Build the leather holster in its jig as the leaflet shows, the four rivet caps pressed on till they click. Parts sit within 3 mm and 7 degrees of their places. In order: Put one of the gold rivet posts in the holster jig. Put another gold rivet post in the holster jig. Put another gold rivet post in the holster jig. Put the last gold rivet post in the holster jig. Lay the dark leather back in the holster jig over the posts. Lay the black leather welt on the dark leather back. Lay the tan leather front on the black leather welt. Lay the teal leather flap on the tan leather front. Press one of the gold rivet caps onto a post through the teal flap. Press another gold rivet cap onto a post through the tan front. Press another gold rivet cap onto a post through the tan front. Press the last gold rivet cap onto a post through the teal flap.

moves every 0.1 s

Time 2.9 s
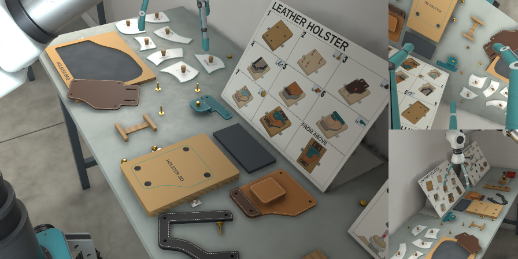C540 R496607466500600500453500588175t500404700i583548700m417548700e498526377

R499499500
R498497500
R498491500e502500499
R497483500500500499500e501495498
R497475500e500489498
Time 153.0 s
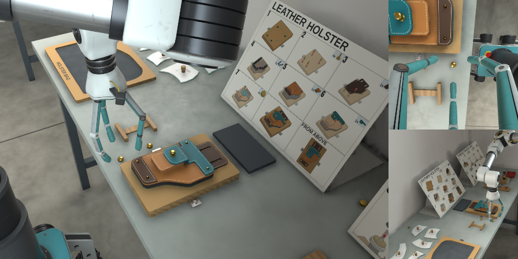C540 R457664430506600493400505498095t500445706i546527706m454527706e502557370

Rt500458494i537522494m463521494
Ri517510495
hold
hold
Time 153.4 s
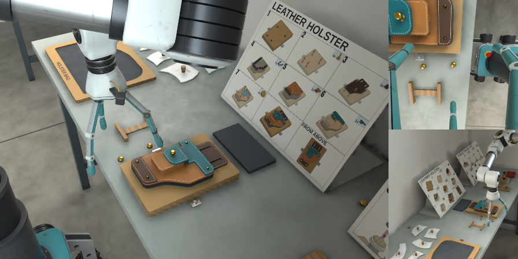C540 R457664430506600493400505498175t500404700i583548700m417548700e502557370

R500493500t500503500i498499500m502499500
R502485500500499500500t500508500i493496500m507496500
R514476496500498500500t500511500i490494500m510494500
R527472492500498501500t500511500i490494500m509495500
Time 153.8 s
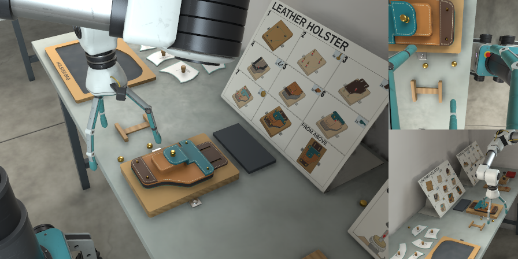C540 R458660430506600494400505497163t500412700i576544700m424543700e503555368

R544475486501497501500t500511500i490494500m509495500
R555482482501497502500t500511500i490494500m509495500
R562489479501497502500t500511500i490494500m509495500e497479448
R565495479501497501500t500501500i498499500m502499500
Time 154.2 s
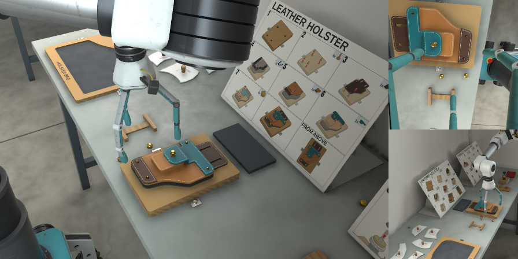C540 R476653424504600495400503493134t500427700i563536700m436537700e503547352

R565498478500497501500t500506500i492495501m508495501
R565499478500497501500t500503500i498499500m503498500
R564499478501497501500t500502500i496498500
R564498478501497501500t500507500i491495500m508495500
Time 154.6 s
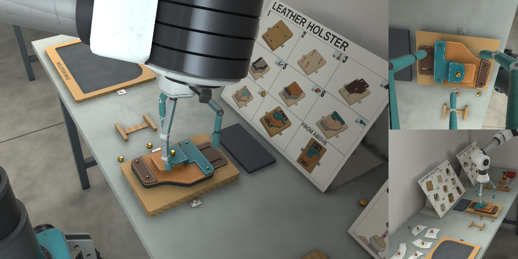C540 R498653417502600495401501490124t500431700i559534700m441534700e501544339

R564499478501496501500t500501500i498499500m501499500
R565499478501496501500t500507500i494497500m507496500
R565499478t500496499i507504499m495503499
R565498478501497500500e498500494
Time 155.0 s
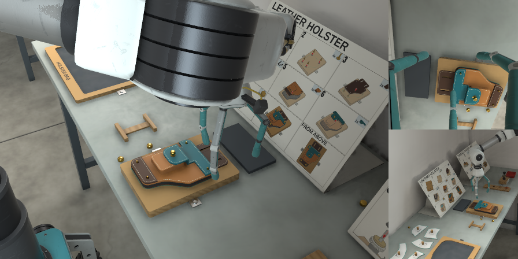C540 R521653409500600497401500486113t500436700i554531700m446531700e499544333

R564498478501497500500
R565498478501496500500t500499500i502501500
R564499478501496501500
R564499478
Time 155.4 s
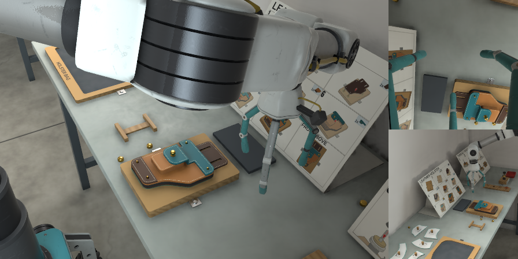C540 R543653402499600498402498482125t500431699i560535699m441534699e499545334

R564501479501497501500
R563506479501497500500
R556514481501497500500
R547522483500497500500
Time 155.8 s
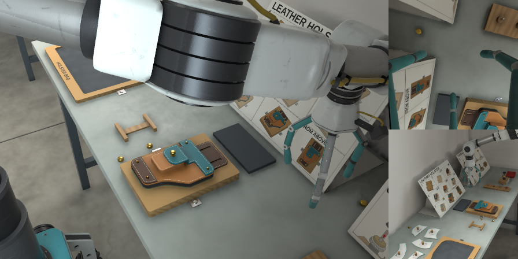C540 R565655394496600499402496478125t500431699i560535699m441534699e501551343

R531525489
R517524494500498499500
R506518498
R501511499
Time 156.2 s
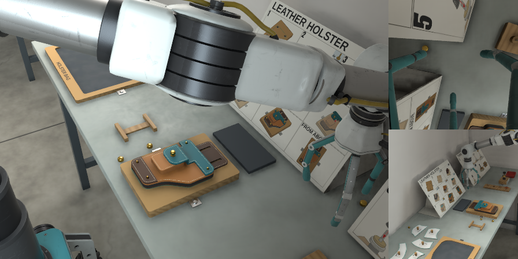C540 R573664391495600499403495476125t500431699i560535699m441534699e502558353

R499505500
hold
hold
hold
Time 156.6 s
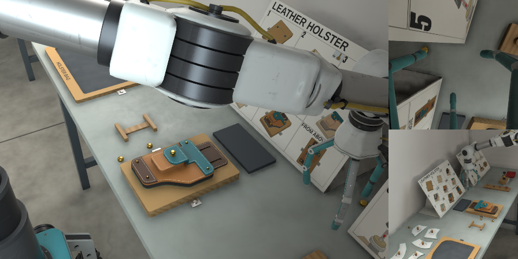C540 R574666391496600499403496476125t500431699i560535699m441534699e501560354

hold
hold
hold
R498497500
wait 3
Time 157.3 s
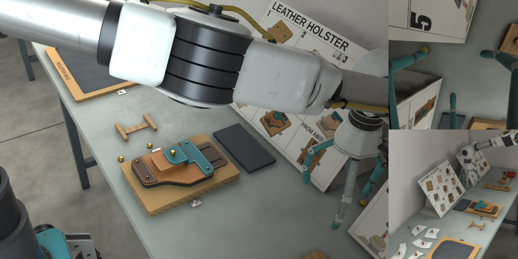C540 R574665391496600499403496476125t500431699i560535699m441534699e501559354

R501500502
R503503503
R503508503
R502510502
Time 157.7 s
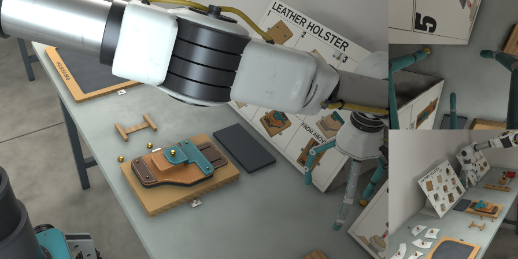C540 R575668392496600499403496476125t500431699i560535699m441534699e501561357

R500510501
R498508501
R498505500
R498502500
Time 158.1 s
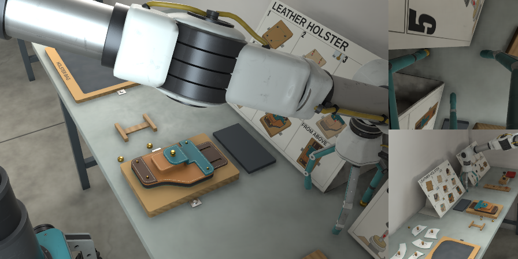C540 R576671392496600499403496476125t500431699i560535699m441534699e501564361

R496500500
R494500500
R491500499
R489499499t500500501
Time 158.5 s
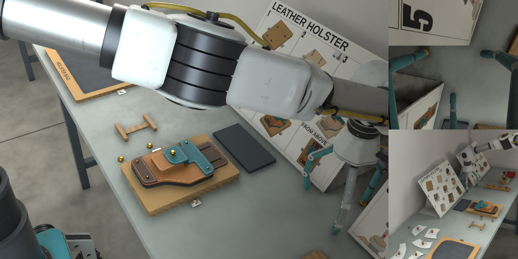C540 R575671392497600499403497476126t500429699i560535699m441534699e501564359

R485499498
R482499498t500503501
R477500497
R474500497t500505500
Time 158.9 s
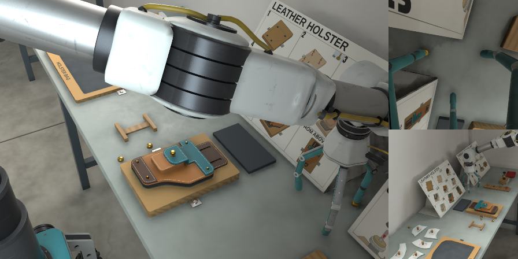C540 R570671392498600499403498476126t500429700i560535699m441534699e501561351

R471500496
R471500496
R471499496t500503501
R471499496
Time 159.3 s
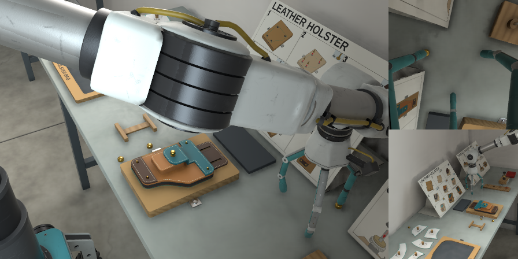C540 R561671390498600499403498476125t500431700i560535699m441534699e500558342

R471500496t500503501
R472500497e496494484
R474500497
R477500497
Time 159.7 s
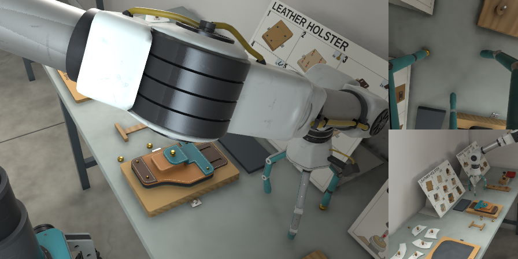C540 R552671389498600499403498476125t500431700i560535699m441534699e498555335

R483500498t500503500
R488500499
R492498499
R495495499t500504500i497498500m503499500
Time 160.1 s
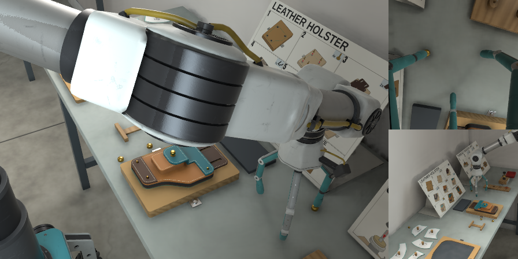C540 R549671389497600499403497476124t500433700i560535699m441534699e497554332

R500492500t500508500i493496500m508496500
R504490502500501500500t500512500i489494500m511494500
R509491503t500512500i489494500m511494500
R511493504500502499500t500512500i489494500m511494500
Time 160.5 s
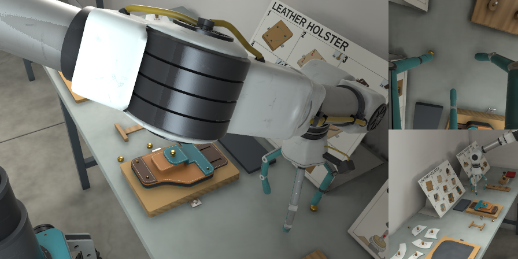C540 R551668389497600499403497476096t500447700i548528699m453527699e498553333

R513495504500502499500t500512500i490494500m511494500
R513497504500503499500t500512492i490494497m510494495
R513498504500503499500t500512481i490494487m510494484
R513498504t500512470i490494478m510494474
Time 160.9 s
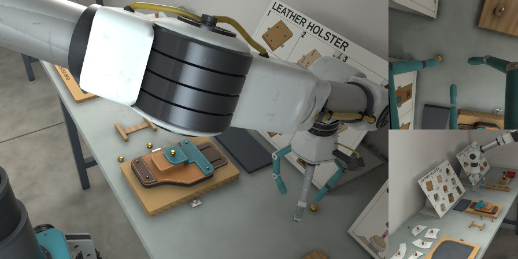C540 R556668391498600500402498480061t500464685i533519691m468519688e499554336

R514499504500502499500t500511477i490494473m510494475
R513500504500502499500t500511488i491495482m509495485
R513502505500503499500t500511497i491495491m509495494
R512503504t500506500i492495498
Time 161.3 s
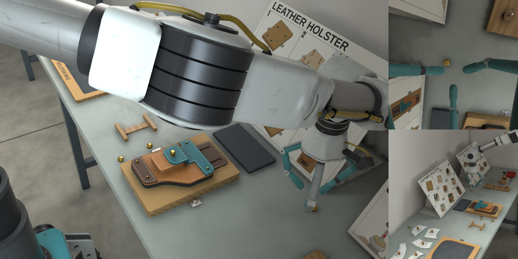C540 R561668392498600500402498482033t500479668i521512668m480512668e500556340

R511506504500502498500t500504500i495497499m505497499
R509508503500502498500t500502499i498499499
R505508502t500505498i496498498m505497498
R502507501500502499500t500501500i499499500m501500500
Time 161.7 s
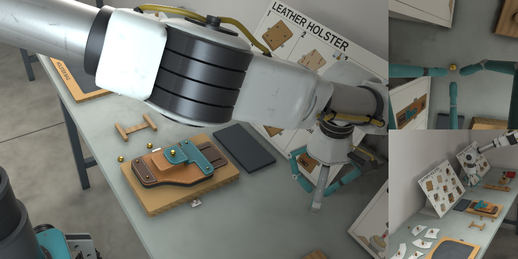C540 R564671393500600500401499484022t500483666i516509667m485509667e500558344

R500504500t500499501
Rm498501501
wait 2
R498499501500502500500
R498499500500504500500
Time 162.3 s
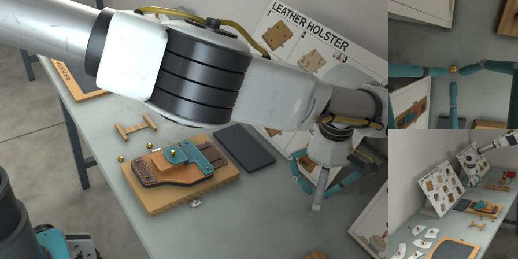C540 R565673393500600500401500486025t500481667i516509667m484510667e500559345

R498498500500508500500
R499498499500511500500
R499498499500511500500
R499498499500509500500
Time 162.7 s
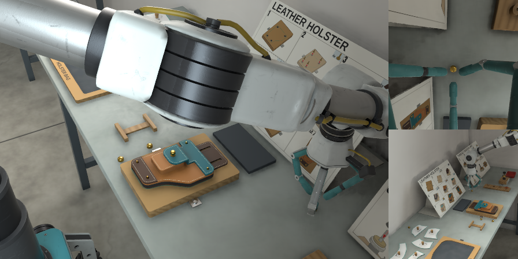C540 R565673392500600500400500497025t500481667i516509667m484510667e500559345

R498498500500506500500
R498498500500504499500
hold
R499498500500501500500
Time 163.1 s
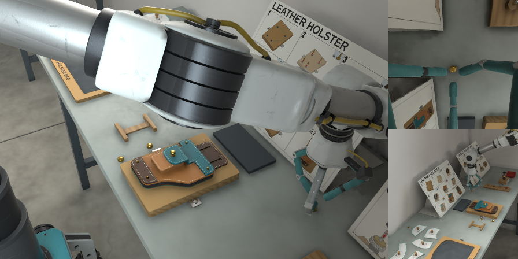C540 R565673392500600500400500503025t500481667i516509667m484510667e500559345

R499498500
hold
hold
R497504501
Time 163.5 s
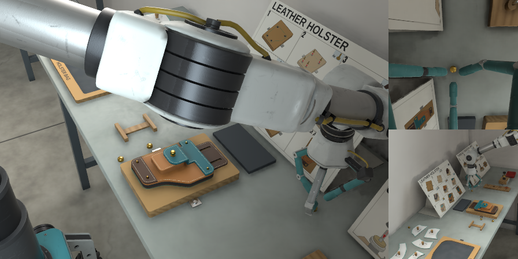C540 R565673392500600500400500503025t500481667i516509667m484510667e500559345

R497509501
R497515501
R498516501500500499500
R498515500
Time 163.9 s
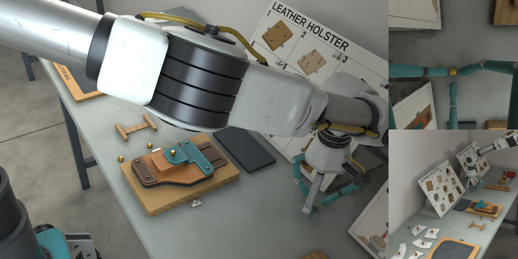C540 R564677393499600500400499503025t500481667i516509667m484510667e500562347

R498511500
R498507500
R499504501
R499501501
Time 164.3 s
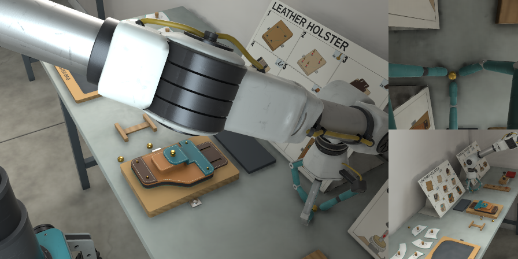C540 R564681393500600500400500503025t500481667i516509667m484510667e499564348

hold
hold
Rt500505500i496498500m504497500
hold
